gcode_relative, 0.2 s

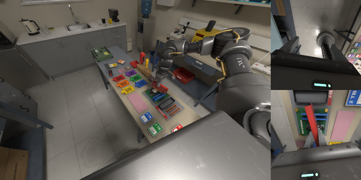R 509 -402 173, 0 1 -100, -41 91 1, 17. L 479 415 438, 0 0 -100, 0 -100 0, 110. Base. Camera 121 -31 699, 59 -25 -77, -39 -92 0

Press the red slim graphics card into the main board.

T1 G91 G1 X21.7 Y-33.8 Z-14.0 A0.2 B0.4 C-5.2 S0.0
